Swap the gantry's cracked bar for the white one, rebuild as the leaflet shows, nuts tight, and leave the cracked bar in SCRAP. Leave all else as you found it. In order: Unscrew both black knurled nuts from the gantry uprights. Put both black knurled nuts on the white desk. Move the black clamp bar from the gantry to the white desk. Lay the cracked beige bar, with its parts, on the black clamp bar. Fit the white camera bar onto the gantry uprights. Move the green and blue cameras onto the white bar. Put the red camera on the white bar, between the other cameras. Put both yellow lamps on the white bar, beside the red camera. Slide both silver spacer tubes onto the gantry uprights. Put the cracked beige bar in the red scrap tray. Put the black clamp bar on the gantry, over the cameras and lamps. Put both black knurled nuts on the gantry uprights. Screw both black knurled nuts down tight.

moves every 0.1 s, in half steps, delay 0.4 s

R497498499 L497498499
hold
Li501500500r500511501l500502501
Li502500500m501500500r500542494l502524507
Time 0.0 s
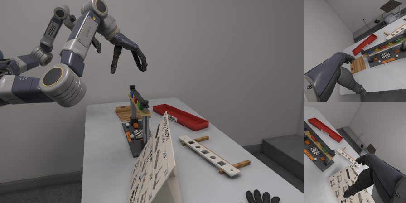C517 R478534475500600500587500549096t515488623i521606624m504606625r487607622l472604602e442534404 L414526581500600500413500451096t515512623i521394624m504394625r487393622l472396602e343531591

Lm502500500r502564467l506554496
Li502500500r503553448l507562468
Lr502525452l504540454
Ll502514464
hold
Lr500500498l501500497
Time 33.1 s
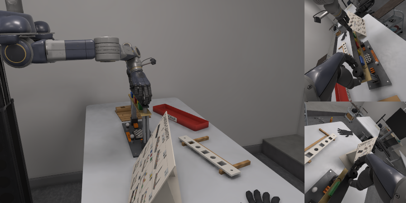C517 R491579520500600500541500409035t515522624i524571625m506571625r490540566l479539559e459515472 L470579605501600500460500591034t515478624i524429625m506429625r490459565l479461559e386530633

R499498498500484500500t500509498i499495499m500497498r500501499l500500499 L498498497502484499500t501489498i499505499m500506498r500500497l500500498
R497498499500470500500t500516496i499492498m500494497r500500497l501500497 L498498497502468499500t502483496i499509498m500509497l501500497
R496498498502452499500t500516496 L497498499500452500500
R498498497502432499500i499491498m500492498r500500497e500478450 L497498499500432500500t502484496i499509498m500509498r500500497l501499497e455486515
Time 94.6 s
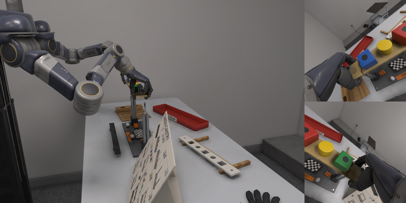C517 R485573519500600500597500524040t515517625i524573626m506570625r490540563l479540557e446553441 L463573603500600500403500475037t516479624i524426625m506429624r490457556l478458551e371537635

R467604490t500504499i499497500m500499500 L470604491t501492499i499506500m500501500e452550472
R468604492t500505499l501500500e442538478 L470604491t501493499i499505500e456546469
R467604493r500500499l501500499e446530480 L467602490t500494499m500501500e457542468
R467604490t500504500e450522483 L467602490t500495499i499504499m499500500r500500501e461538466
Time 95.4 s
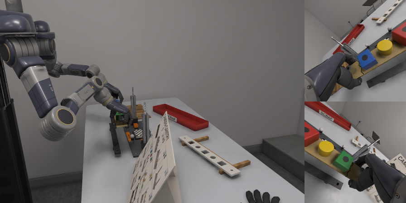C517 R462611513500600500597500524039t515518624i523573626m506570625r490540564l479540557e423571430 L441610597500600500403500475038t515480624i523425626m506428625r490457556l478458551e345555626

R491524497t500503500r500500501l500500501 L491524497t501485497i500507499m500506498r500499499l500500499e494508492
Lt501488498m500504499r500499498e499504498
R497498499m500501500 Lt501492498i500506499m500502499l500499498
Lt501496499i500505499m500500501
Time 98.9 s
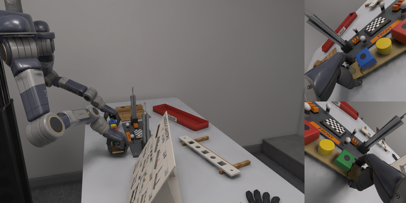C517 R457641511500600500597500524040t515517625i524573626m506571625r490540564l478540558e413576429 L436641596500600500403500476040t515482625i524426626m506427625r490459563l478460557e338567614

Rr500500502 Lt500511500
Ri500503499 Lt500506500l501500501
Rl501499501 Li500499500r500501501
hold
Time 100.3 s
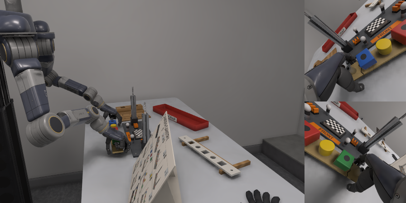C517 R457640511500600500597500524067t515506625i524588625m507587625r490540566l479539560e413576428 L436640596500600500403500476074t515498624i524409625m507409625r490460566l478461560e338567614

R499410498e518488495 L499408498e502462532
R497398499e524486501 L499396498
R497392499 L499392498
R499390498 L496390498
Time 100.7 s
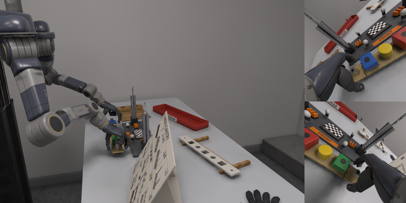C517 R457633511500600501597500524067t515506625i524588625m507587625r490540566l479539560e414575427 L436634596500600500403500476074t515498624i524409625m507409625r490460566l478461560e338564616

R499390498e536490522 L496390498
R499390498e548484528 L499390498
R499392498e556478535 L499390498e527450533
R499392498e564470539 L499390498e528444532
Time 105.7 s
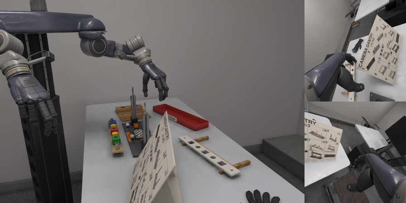C517 R427559395501600500574500433067t515506625i524588625m507587625r490540566l479539560e348553392 L503565487500600500426500568074t515498624i524409625m507409625r490460566l478461560e487534582

hold
hold
hold
L501500502
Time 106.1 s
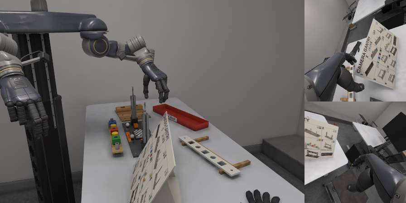C517 R424559393501600500572500430067t515506625i524588625m507587625r490540566l479539560e344553393 L503565481500600500429500570074t515498624i524409625m507409625r490460566l478461560e492534576

L514502507500494500500
L530504513500486500500
L547512520500478500500
L560520525500472500500
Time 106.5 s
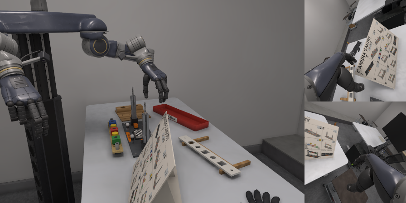C517 R424559393501600500572500431067t515506625i524588625m507587625r490540566l479539560e344553393 L503565482500600500429500570074t515498624i524409625m507409625r490460566l478461560e492534576

L568532527500468500500e490514507
L567542525499466498500e491516501
L562554524499464498500
L556562523500464500500
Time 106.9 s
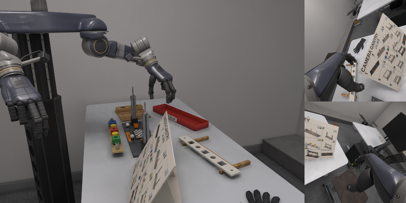C517 R424559393500600500572500431067t515506625i524588625m507587625r490540566l479539560e344553393 L511567485500600500421500561074t515498624i524409625m507409625r490460566l478461560e491535578

L555568521502466499500
L554570520501466497500e498532482
L551572519499466498500e498532479
L552570521500464500500e499534477
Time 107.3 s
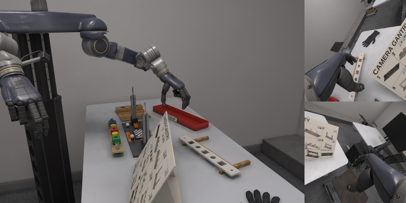C517 R424559393500600500572500431067t515506625i524588625m507587625r490540566l479539560e344553393 L525578490500600500408500538074t515498624i524409625m507409625r490460566l478461560e488540578

L552570521500464500500e500534471
L552572521499466498500e501532468
L550572522499466498500e503532465
L550570522502464499500e507528460
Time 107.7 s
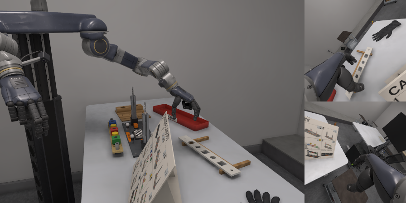C517 R424559393500600500572500431067t515506625i524588625m507587625r490540566l479539560e344553393 L537593495500600500401500513074t515498624i524409625m507409625r490460566l478461560e487547575

L551570519502464499500e511526455
L551570519499466498500e512522453
L545562518499470498500
L539550515499474498500
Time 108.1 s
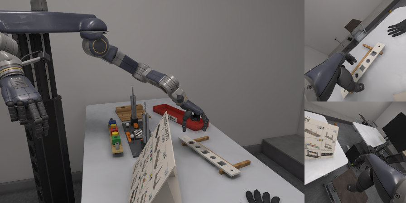C517 R424559393500600500572500431067t515506625i524588625m507587625r490540566l479539560e344553393 L549609500500600500401500486074t515498624i524409625m507409625r490460566l478461560e487554568

L524536511500482500500
L514520507502488499500
L508508504
L501502502
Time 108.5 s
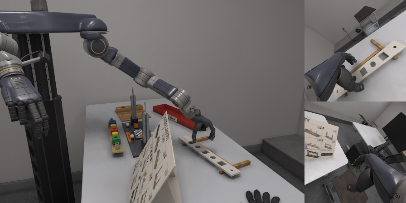C517 R424559393500600500572500431067t515506625i524588625m507587625r490540566l479539560e344553393 L560624504500600500407500463074t515498624i524409625m507409625r490460566l478461560e490559559

hold
hold
hold
L497524499t500495500i500505500m500504500
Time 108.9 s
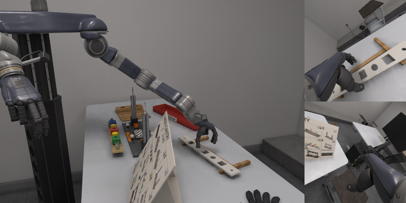C517 R424559393500600500572500431067t515506625i524588625m507587625r490540566l479539560e344553393 L563628505500600500410500456074t515498624i524409625m507409625r490460566l478461560e491560554

L496550501t500494500i500506500m500505500
L496560501497500499500t500494500i500506500m500505500e495514482
L498554501t500495500i500506500m500505500
L497538499t500495500i500506500m500505500
L497520499t500495500i500505500m500505500
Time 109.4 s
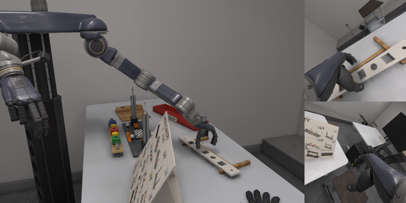C517 R424559393500600500572500431067t515506625i524588625m507587625r490540566l479539560e344553393 L563632505500600500410500456070t515496624i524411625m507411625r490460566l478461560e491561553

L498506501t500496500i500505500m500505500
Lt500496500i500505500m500505500
Lt500496500i500505500m500505500
Lt500496500i500505500m500505500
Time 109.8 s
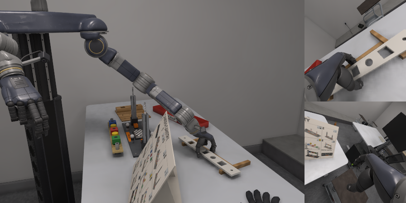C517 R424559393500600500572500431067t515506625i524588625m507587625r490540566l479539560e344553393 L563643505500600499410500456056t515489624i524419625m506417625r490460566l478461560e489564550

Lt500496500i500505500m500505500
Lt500496500i500504500m500505500
Lt500501500i500499500m500505500
Lm500505500
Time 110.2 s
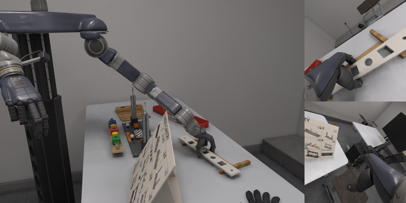C517 R424559393500600500572500431067t515506625i524588625m507587625r490540566l479539560e344553393 L563643505500600499410500456046t515485624i524424625m506423625r490460566l478461560e489564549

Lm500505500
Lt500499500m499500500
Lt500492499i499503499m500501499l501500499
Lt501486498i499506499m500503498r500500497l501500497
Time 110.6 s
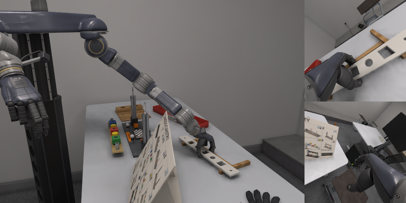C517 R424559393500600500572500431067t515506625i524588625m507587625r490540566l479539560e344553393 L563643505500600499410500456042t515484624i524426625m506429625r490460566l478461560e489564549

Lt501484498i499507499m500506498
Lt501487498m500506498r500500497
L498498501t500489498i499509499m500506499r500500497l500500498
Ll501500498
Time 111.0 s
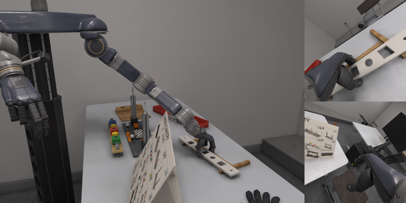C517 R424559393500600500572500431067t515506625i524588625m507587625r490540566l479539560e344553393 L563643505500600499410500456040t515483624i524426625m506430625r490460566l479461559e489564549

L498486501r500500497l501500498
L498468501t501488498r500500497l500499498
L498442501
L498418501i500507499m500503499r500499497l500500498e512476526
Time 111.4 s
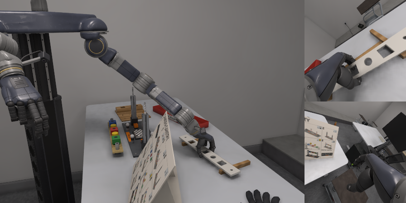C517 R424559393500600500572500431067t515506625i524588625m507587625r490540566l479539560e344553393 L563643505500600499410500456033t515479624i523428625m506434624r490460562l479460556e489564549

L498400501l500499498e518468527
L498394501e517466525
L498392501e518464519
L498390501r500499499l500499499e520462516
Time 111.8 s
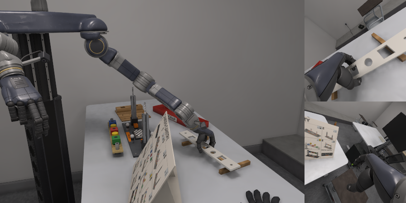C517 R424559393500600500572500431067t515506625i524588625m507587625r490540566l479539560e344553393 L563635505500600499410500456033t515479624i523429625m506435624r490460559l479459554e489563552

L498390501e520460513
L497390499e522458507
L498390501t502487498r500498499e522456504
L498390501e523454502
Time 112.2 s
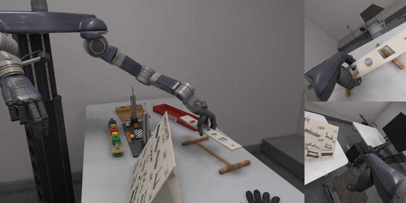C517 R424558393500600500572500431067t515506625i524588625m507587625r490540566l479539560e344553393 L563615505501600499410500456033t515479624i524429625m507435624r490460557l478459552e492556558

L498398501e523454499
L497408499e521456496
L497426499e517464493
L498450501
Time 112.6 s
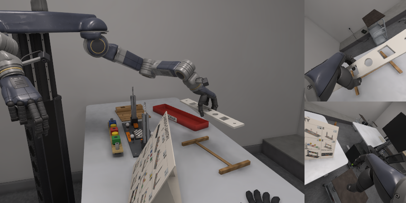C517 R424559393500600500572500431067t515506625i524588625m507587625r490540566l479539560e344553393 L563588505500600499410500456033t515479624i524429625m507434624r490458556l478458551e496547561

L497472502
hold
L498496501
hold
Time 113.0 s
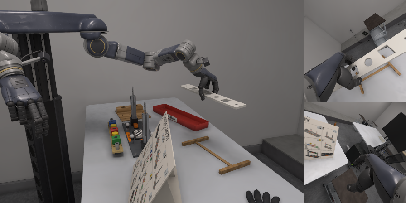C517 R424559393500600500572500431067t515506625i524588625m507587625r490540566l479539560e344553393 L563570505500600499410500456033t515479624i524429625m507434624r490457556l478458551e501538561

hold
B499500502
B498500509
B496499518
B493498528
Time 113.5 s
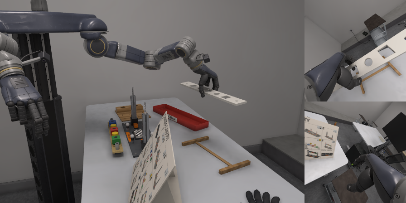C517 R424559393500600500572500431067t515506625i524588625m507587625r490540566l479539560e344553393 L563568505500600499410500456033t515479624i524429625m507434624r490457556l478458551e501537560

B490497538
B488497546
B487497554
B486496560
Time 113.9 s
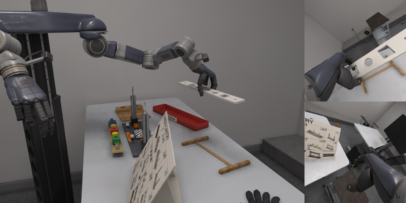C517 R428559395500600500574500433067t515506625i524588625m507587625r490540566l479539560e346553392 L562568512500600500412500453033t515479624i524429625m507434624r490457556l478458551e499537564

B484495567
B482495572
Lm499502500 B481495576
B481494578
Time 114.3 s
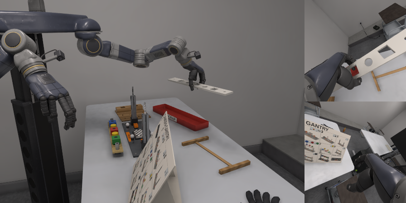C517 R439558406501600500584500445067t515506625i524588625m507587625r490540566l479539560e357553391 L554568541500600499420500440033t515479624i524429625m507434624r490457556l478458551e486537582

B481494580
B481494580
B481495579
B481495577
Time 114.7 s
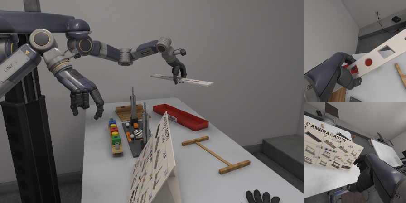C517 R452559424500600500594500465067t515506625i524588625m507587625r490540566l479539560e376553391 L535568581500600499435500424033t515479624i524429625m506434624r490457556l478458551e460537605

B482495574
B483495570
B484495564
B486496558
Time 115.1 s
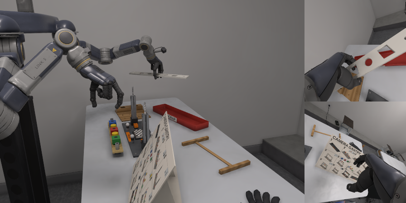C517 R463559446500600500599500488067t515506625i524588625m507587625r490540566l479539560e396553396 L505568619500600499455500411033t515479624i524429625m506434625r490457556l478458551e426537624

B488497551
B490498543
B491498533
B494498524
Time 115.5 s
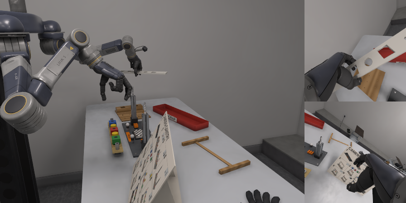C517 R466558467500600500600500509067t515506625i524588625m507587625r490540566l479539560e412553404 L472568644501600499475500403033t515479624i524429625m506434625r490457556l478458551e393537633

B496499515
hold
hold
hold
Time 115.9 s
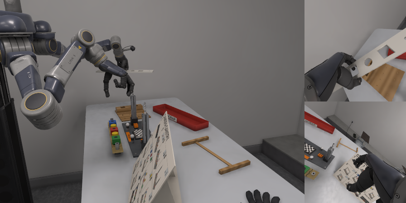C517 R467559479500600500598500521067t515506625i524588625m507587625r490540566l479539560e422553411 L451569656501600500487500401033t515479624i524429625m506434625r490457556l478458551e372537636

hold
hold
L497496495
L503498479500506500500
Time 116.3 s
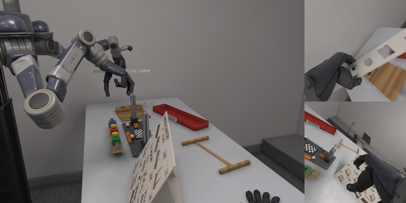C517 R467559480500600500597500523067t515506625i524588625m507587625r490540566l479539560e423553413 L448568657501600500488500401033t515479624i524429625m506434625r490457556l478458551e368537636

L512498456500516500500
L521498431500524500500
L525498411500530500500e518504495
L529498399500534500500e521504496
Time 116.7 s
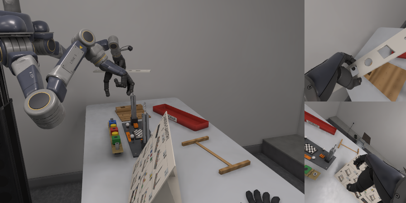C517 R467558480500600500597500523067t515506625i524588625m507587625r490540566l479539560e423553413 L448568657501600500488500401033t515479624i524428625m506434625r490457556l478458551e368537636

L530500396500536500500e529504493
L530506394500538500500e532506491
L530508394500538500500e537506487
L531510395500536500500e542504487
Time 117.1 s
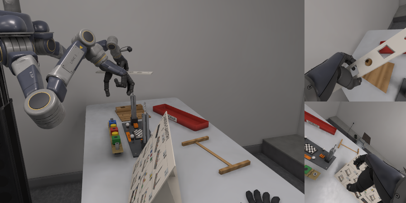C517 R467559481500600500597500523067t515506625i524588625m507587625r490540566l479539560e423553413 L453569641501600500469500405033t515479624i524429625m506434625r490457556l478458551e370538635

L531510395499536498500e545502485
L530510396500538500500
L530510396500538500500i498508499
L531510395499536498500e550504474
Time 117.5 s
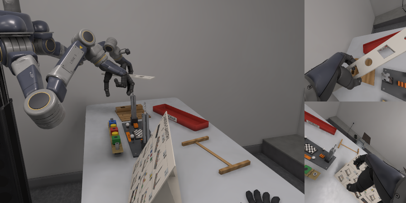C517 R467559480500600500597500523067t515506625i524588625m507587625r490540566l479539560e423553413 L461570618500600500444500417033t515479624i524429625m506434625r490457556l478458551e377539633

L531512395499536498500e552498473
L530512396500536500500e554498469
L528510397500536500500e552500466
L526508406500534500500e547500466
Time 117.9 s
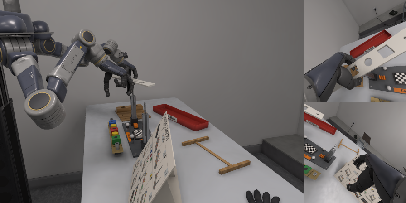C517 R467559480500600500597500523067t515506625i524588625m507587625r490540566l479539560e423553413 L469573596500600500423500436033t515479624i523428625m506434625r490457556l478458551e388540629

L524508420499530498500e539500469
L516504444499520498500
L508502466497512499500
L503500483498506501500
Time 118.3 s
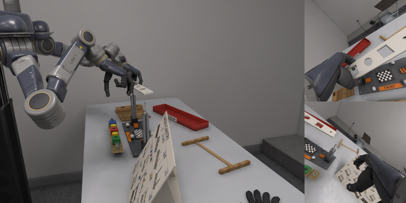C517 R467559480500600500597500523067t515506625i524588625m507587625r490540566l479539560e423553413 L476576573500600500409500459033t515479624i523428625m506434625r490457556l478458551e399540622

L498498497500502500500
hold
hold
hold
